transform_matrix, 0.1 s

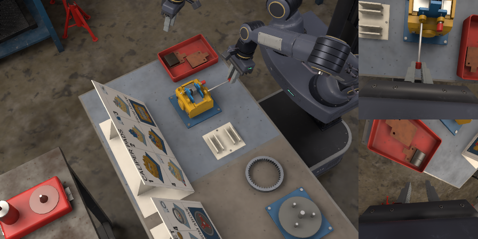R 497 -340 169, 30 0 -95, 78 58 25, 34. L 394 -47 96, 33 0 -94, 0 -100 0, 12. Base. Camera 915 702 1367, -18 -47 -86, -88 47 -7
right matrix: -0.550 0.778 0.305 0.497 0.817 0.577 0.002 -0.340 -0.174 0.250 -0.953 0.169; gripper: 0.034
left matrix: 0.943 0.004 0.334 0.394 0.003 -1.000 0.003 -0.047 0.334 -0.002 -0.943 0.096; gripper: 0.012
base: 0.000 0.000 0.000

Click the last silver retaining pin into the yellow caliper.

right matrix: -0.550 0.778 0.304 0.497 0.817 0.577 0.002 -0.340 -0.174 0.250 -0.953 0.169
left matrix: 0.942 0.003 0.334 0.399 0.002 -1.000 0.003 -0.047 0.334 -0.002 -0.942 0.095; gripper: 0.001
